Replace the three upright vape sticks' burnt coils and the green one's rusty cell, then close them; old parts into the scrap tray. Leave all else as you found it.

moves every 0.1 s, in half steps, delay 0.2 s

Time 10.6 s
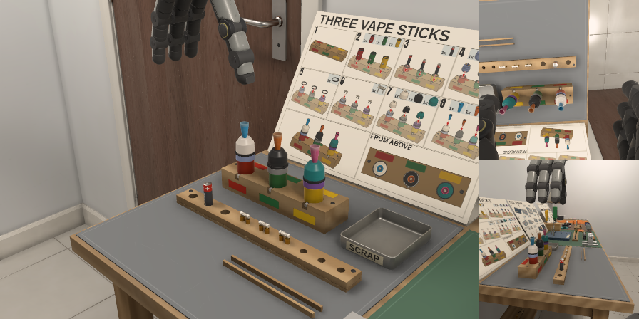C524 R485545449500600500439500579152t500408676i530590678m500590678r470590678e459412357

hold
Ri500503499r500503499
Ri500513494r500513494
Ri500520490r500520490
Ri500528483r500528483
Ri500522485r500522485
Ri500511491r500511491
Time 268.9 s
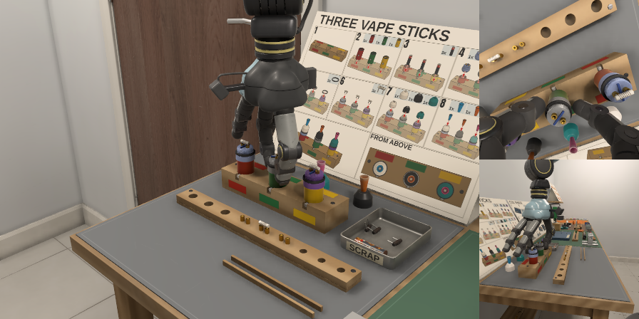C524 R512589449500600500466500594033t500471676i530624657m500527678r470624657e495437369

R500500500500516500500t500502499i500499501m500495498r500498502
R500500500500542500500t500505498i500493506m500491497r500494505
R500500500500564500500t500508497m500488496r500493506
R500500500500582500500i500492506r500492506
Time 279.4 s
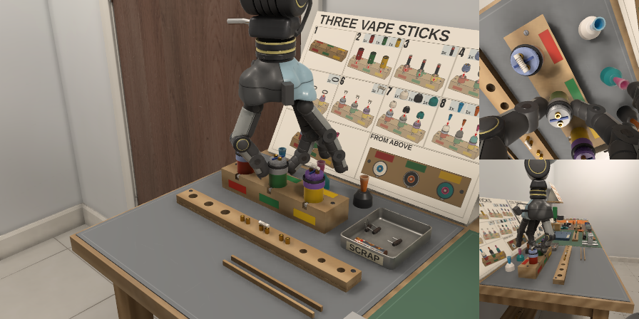C524 R512589450500600500599500515026t500474675i530595676m500524678r470597675e474433384

R501500498500532500500
hold
hold
R501500498500500500500
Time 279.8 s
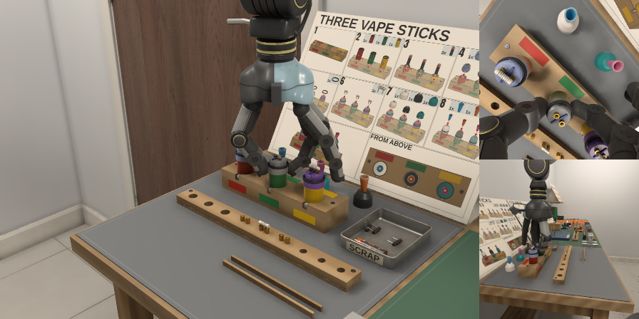C524 R512589450500600501600500492026t500474675i530595676m500523678r470594676e472432386

hold
hold
hold
R500500500
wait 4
R500500496t500511496m500483494
R500500494t500501500m500498500
Rt500499500m500501500
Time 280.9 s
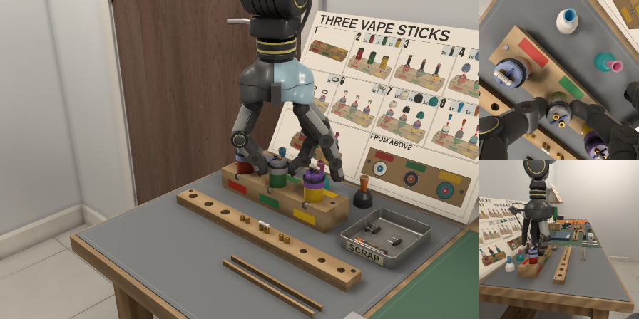C524 R512589450501600501600499492026t500474675i530595676m500523678r470594676e472433386

hold
Rt500500499
Rt500499500m500500499
Rt500496500i500504498m500505500r500504498
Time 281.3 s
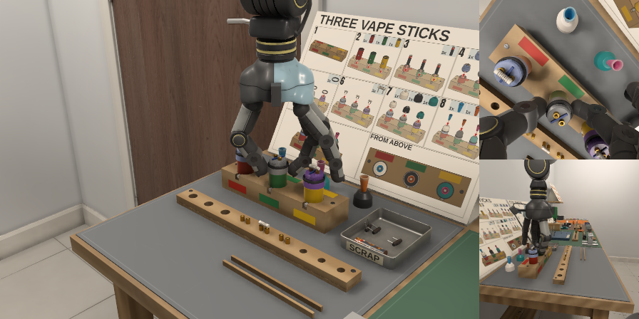C524 R512589449500600501600500492031t500472675i530595676m500526678r470594676e472432386

Rt500491500i500515492m500510500r500514493
Rt500490500i500520488r500522488
R500496500t500495500i500519488m500504500r500520488
R500482500i500515489r500514490
R500466500500498500500t500501500i500511491m500499500r500511491
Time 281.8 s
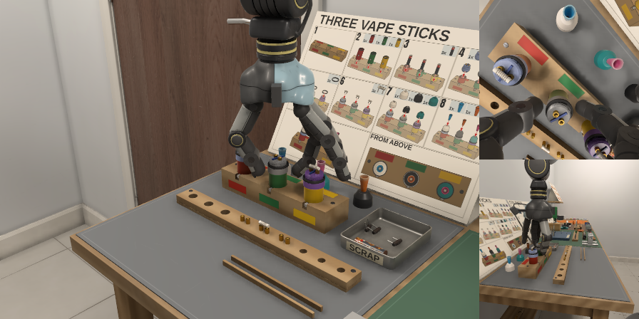C524 R512589449500600500600500492048t500464676i530611667m500534678r470611667e472432385

R500448496500484500500t500503500i500506495m500495499r500506495
R497440490497464501500t500501500i500504497m500499500r500504496
R498454484498438499500m500499500
R495480479500416500500t500506499i500497503m500491498r500498502
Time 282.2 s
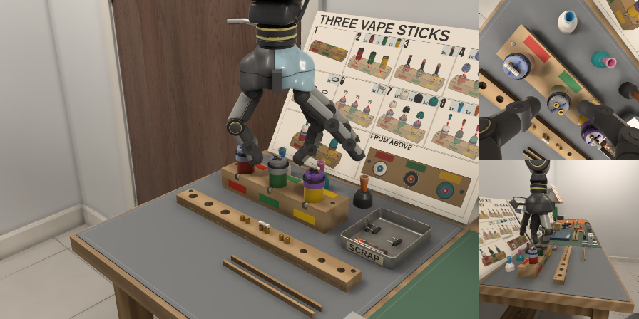C524 R512581448501600501600499501045t500464676i530623658m500532678r470623658e470427379

R493496478499406502500t500502500i500499500m500498500r500501500
R494502476499406502500t500502500i500499500m500497500
R493504478500406500500t500499501i500502498m500502502r500501499
R494504476500406500500t500503501m500499501
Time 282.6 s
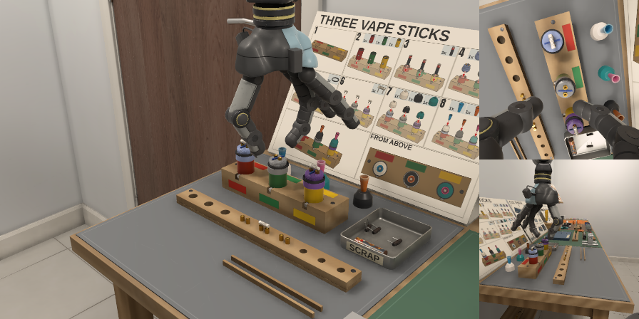C524 R511576444500600500580500560037t500467675i530623659m500528677r470624657e475425371

R494506476498404499500t500504500m500498500
R496506477498402499500t500502500i500500501m500495499r500502498
R494506476499402502500t500508498i500495504m500487496r500501499
R495504474499402502500t500502500i500499501m500499500r500504497
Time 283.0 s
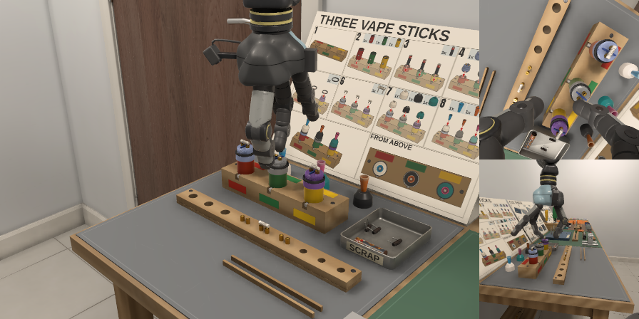C524 R509578439501600500519500598035t500469676i530625656m500527678r470621660e482425364

R495506474500402500500t500504500m500500501e541508460
R492506476500402500500t500503500i500504497m500497500r500503498e541510460
R494506476500402500500t500499501i500504496m500502501r500502498e539510461
R494506476500402500500t500502501m500499501e537512461
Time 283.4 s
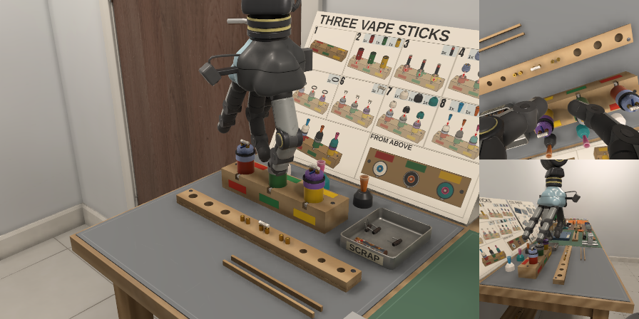C524 R508579434500600500446500584027t500473675i530621660m500523678r470624658e490426355

R494506476500400500500t500501500m500502501e539514461
R495508474500400500500t500506498i500499501m500492497r500500499e540516462
R494512476500402500500t500502500i500501500m500498500r500502498e540520462
R492516476500402500500t500504500m500496500r500503497e544526463
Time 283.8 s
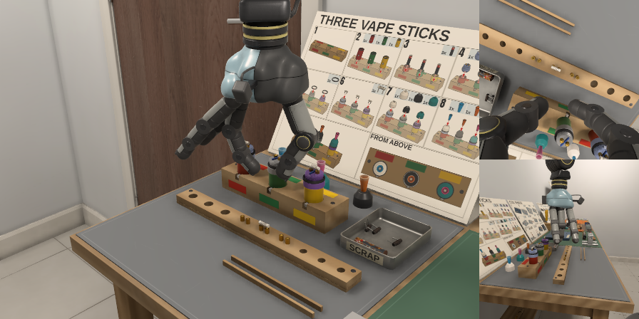C524 R507580428500600500403500523024t500474676i530624657m500522678r470622659e498429347

R494524476500404500500t500503501e546530469
R494534476501408498500t500504500e548536476
R494544483500432500500t500503499m500496499e540538490
R497544490500462500500t500501500m500501500e528532504
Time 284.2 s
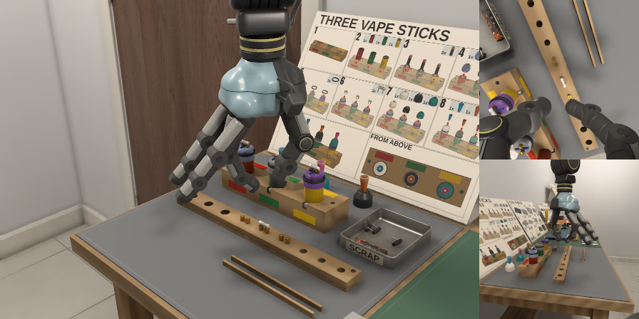C524 R505585423500600500413500451016t500479676i530624658m500518678r470620661e508436340

R497530497500484500500t500502500m500498500
R498512499t500508498i500499501m500489496r500502498
Rt500515494i500495504m500478490r500498502
Rt500499501i500502498m500503502r500505496
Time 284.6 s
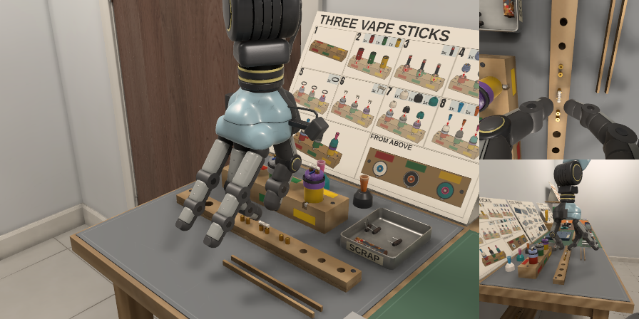C524 R505592421500600500429500429012t500481675i530623658m500516677r470620661e512440341

Rt500495502i500503497m500510504r500505496
R501508498r500505495
R499522497
R499528497r500503497
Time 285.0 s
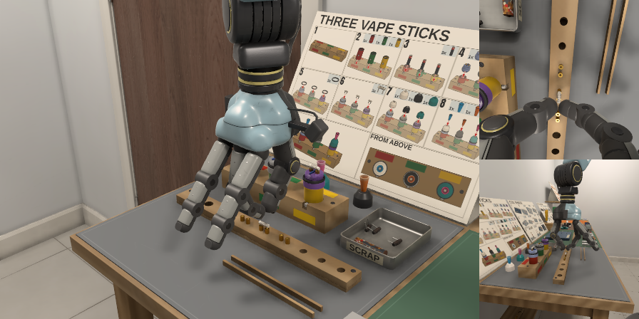C524 R505592421500600500429500430007t500483675i530624658m500514677r470623658e513441341

R499524497t500500501r500504497
R499514497t500504500m500497500
R499506502t500505500m500496500
R499502502t500506500
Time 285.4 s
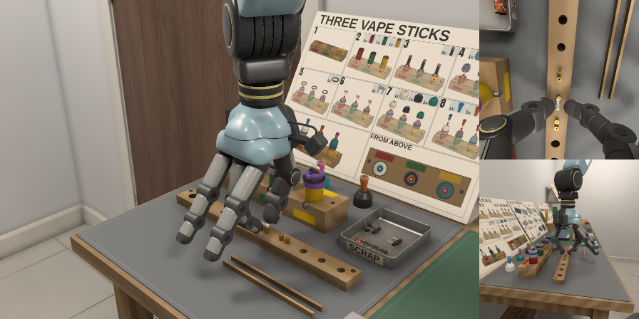C524 R505598420500600500429500430011t500482676i530625657m500516678r470623659e514443343

Rt500499500m500496500
Rt500499500m500496501
Rm500496500
Rm500495500
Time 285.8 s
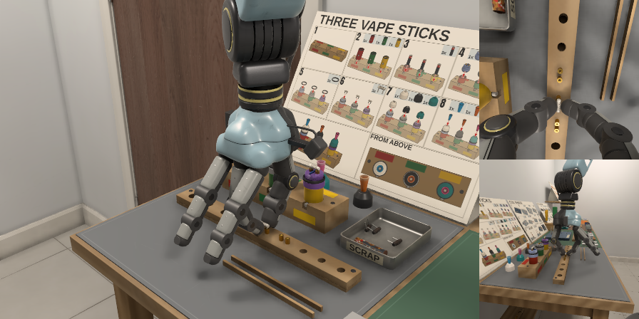C524 R505598421500600500429500430003t500484676i530625657m500511678r470625657e514443344

Rt500504499i500498502m500497498r500498501
Rt500505498i500493506m500496497r500494505
Rt500506498i500493506m500495497r500493506
Ri500492506r500492506
Ri500492506r500492506
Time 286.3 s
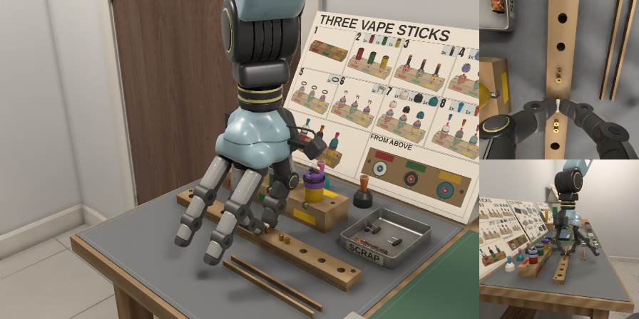C524 R505598421500600500429500430001t500485676i530621660m500510678r470621660e514443344

Ri500492506r500492506
R500494500i500492505r500492505
R500484500
R501470503500502500500
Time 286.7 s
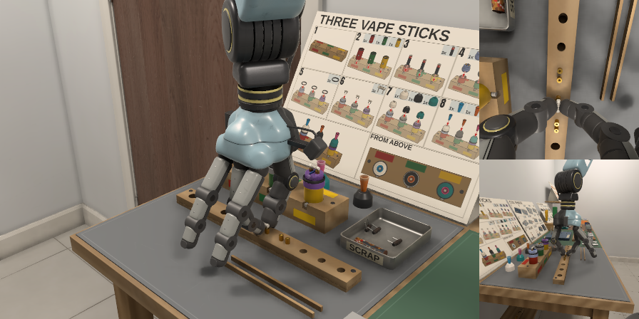C524 R505598421500600500429500430001t500486676i530611667m500510678r470612667e514443344

R503460510500504500500i500498501r500498501
R509454531500508500500
R514450557500516500500
R519450574500520500500
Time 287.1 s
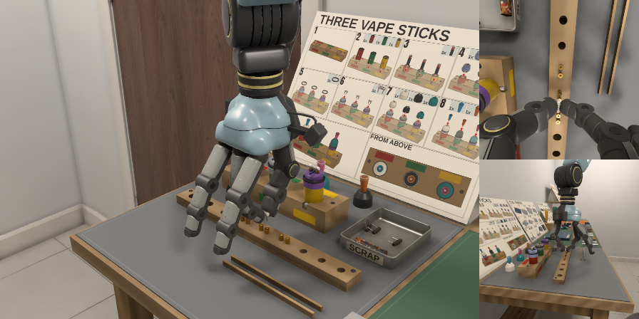C524 R505591422500600500427500432001t500486676i530607670m500510678r470606670e511439341

R518452580500522500500
R519454578500522500500
R519458574500520500500
R513480554500514500500
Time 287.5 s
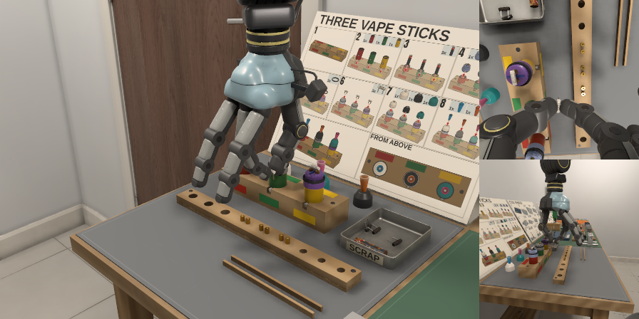C524 R509580438500600500417500444001t500486676i530606670m500510678r470606670e510440348

R507508531500508500500
R504518512
hold
hold
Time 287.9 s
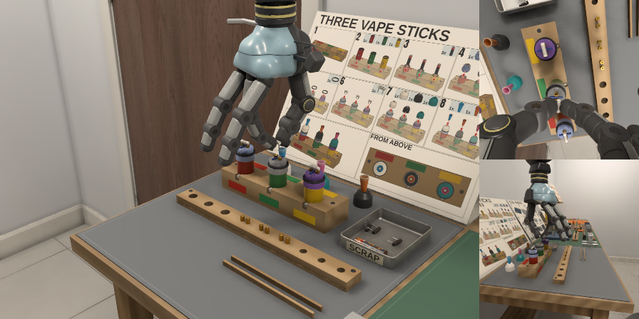C524 R511578449500600500413500451001t500486676i530606670m500510678r470606670e510443354

hold
R500506500
R500510500
R498510499e506508502
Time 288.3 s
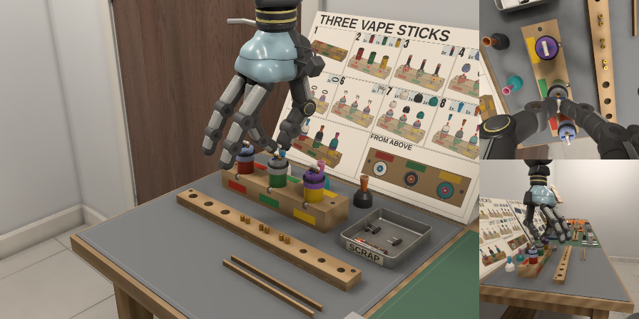C524 R512578449500600500413500451001t500486676i530606670m500510678r470606670e510443354

R498510499e506506502
R500506500e504504501
Re502502501
hold
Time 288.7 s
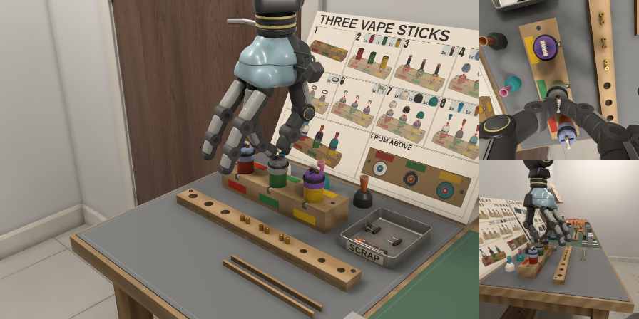C524 R511581449500600500413500451001t500486676i530606670m500510678r470606670e511444354

hold
R500502500t500502499m500497499
Rt500499500m500499500
Rm500501500
hold
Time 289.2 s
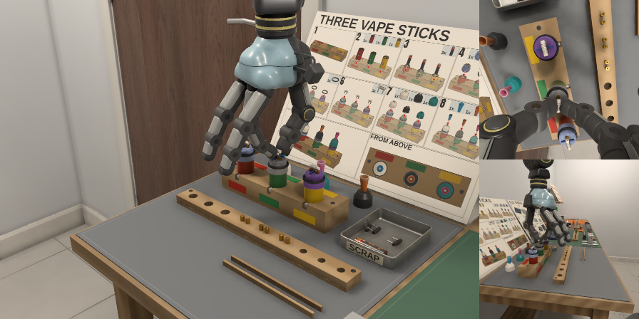C524 R511581449500600500413500451002t500485676i530606670m500510678r470606670e511444354

Rt500499500m500502500
Rt500499500m500502500
Rt500495500m500506501
Rm500507501
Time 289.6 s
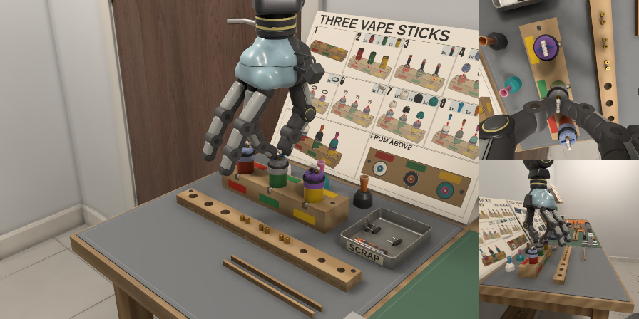C524 R512581449500600500413500451004t500484676i530606670m500511677r470606670e511444355

Rt500497500m500507501
Rt500500499i500502499m500506501r500502499
Rt500501500i500510493m500502500r500510493
Ri500513491r500513491
